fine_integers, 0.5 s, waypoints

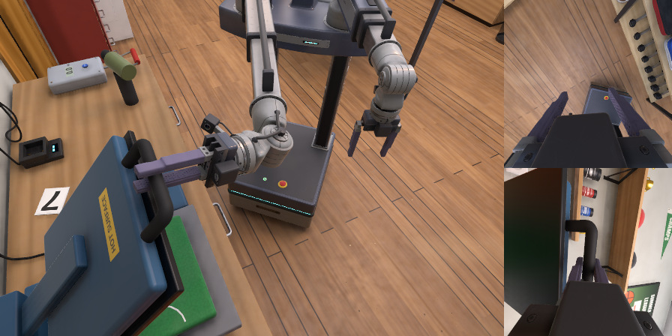R 993 16 1252, 78 -54 31, -23 22 95, 20. L 519 340 939, 0 0 -100, 34 -94 0, 80. Camera 1193 249 1596, -60 -22 -77, -35 94 -1
99348,1580,125168,11252,6312,7881,1969,51863,34027,93875,30921,5399,-18,8000

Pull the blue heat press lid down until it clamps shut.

94951,5899,115725,15193,7789,7342,20,51879,34020,93873,30918,5400,-20,8000
